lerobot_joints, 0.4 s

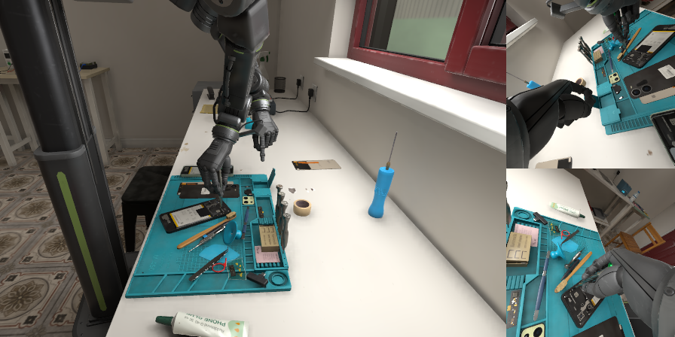R joints 63 37 -133 94 -108 67 34, 275 -289 829, 8 -2 -100, -78 -63 -5, 1, tips 11 32 104, 21 47 106, 5 44 105, -8 34 52, -18 34 47. L joints 58 -2 -120 53 113 -18 -44, 421 -119 842, -6 0 -100, -13 99 1, 0, tips 28 -65 79, 24 -89 104, 5 -33 54, -8 -32 49, -18 -31 46. Torso joints 924. Base. Camera 189 -866 1180, 24 86 -45, 96 -26 2
{"right_j1.pos": 63.2, "right_j2.pos": 37.0, "right_j3.pos": -132.8, "right_j4.pos": 93.6, "right_j5.pos": -107.5, "right_j6.pos": 67.5, "right_j7.pos": 33.8, "right_grip.pos": 1, "right_thumb_x.pos": 11.1, "right_thumb_y.pos": 32.4, "right_thumb_z.pos": 104.5, "right_index_x.pos": 20.5, "right_index_y.pos": 47.4, "right_index_z.pos": 105.7, "right_middle_x.pos": 4.7, "right_middle_y.pos": 44.3, "right_middle_z.pos": 104.5, "right_ring_x.pos": -7.9, "right_ring_y.pos": 33.8, "right_ring_z.pos": 52.1, "right_little_x.pos": -18.2, "right_little_y.pos": 33.6, "right_little_z.pos": 46.9, "left_j1.pos": 58.5, "left_j2.pos": -2.3, "left_j3.pos": -120.2, "left_j4.pos": 53.2, "left_j5.pos": 113.3, "left_j6.pos": -18.2, "left_j7.pos": -44.4, "left_grip.pos": 0, "left_thumb_x.pos": 27.7, "left_thumb_y.pos": -65.2, "left_thumb_z.pos": 79.1, "left_index_x.pos": 23.6, "left_index_y.pos": -89.1, "left_index_z.pos": 104.2, "left_middle_x.pos": 4.6, "left_middle_y.pos": -33.4, "left_middle_z.pos": 53.7, "left_ring_x.pos": -7.9, "left_ring_y.pos": -31.7, "left_ring_z.pos": 49.4, "left_little_x.pos": -18.2, "left_little_y.pos": -31.3, "left_little_z.pos": 46.2, "t1.pos": 924.0, "forward.pos": 0.0, "left.pos": 0.0, "turn_left.pos": 0.0}

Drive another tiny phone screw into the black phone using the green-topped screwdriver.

{"right_j1.pos": 62.8, "right_j2.pos": 36.7, "right_j3.pos": -132.7, "right_j4.pos": 92.9, "right_j5.pos": -107.5, "right_j6.pos": 67.2, "right_j7.pos": 33.6, "right_grip.pos": 0, "right_thumb_x.pos": 12.0, "right_thumb_y.pos": 36.2, "right_thumb_z.pos": 103.5, "right_index_x.pos": 19.5, "right_index_y.pos": 43.7, "right_index_z.pos": 104.7, "right_middle_x.pos": 4.8, "right_middle_y.pos": 44.1, "right_middle_z.pos": 104.5, "right_ring_x.pos": -7.9, "right_ring_y.pos": 33.9, "right_ring_z.pos": 52.0, "right_little_x.pos": -18.0, "right_little_y.pos": 33.7, "right_little_z.pos": 46.8, "left_j1.pos": 58.4, "left_j2.pos": -2.3, "left_j3.pos": -120.1, "left_j4.pos": 53.1, "left_j5.pos": 113.3, "left_j6.pos": -18.2, "left_j7.pos": -44.5, "left_grip.pos": 0, "left_thumb_x.pos": 27.7, "left_thumb_y.pos": -65.3, "left_thumb_z.pos": 78.9, "left_index_x.pos": 24.0, "left_index_y.pos": -92.3, "left_index_z.pos": 102.3, "left_middle_x.pos": 4.6, "left_middle_y.pos": -33.4, "left_middle_z.pos": 53.6, "left_ring_x.pos": -7.9, "left_ring_y.pos": -31.8, "left_ring_z.pos": 49.3, "left_little_x.pos": -18.1, "left_little_y.pos": -31.3, "left_little_z.pos": 46.1, "t1.pos": 924.0, "forward.pos": 0.0, "left.pos": 0.0, "turn_left.pos": 0.0}
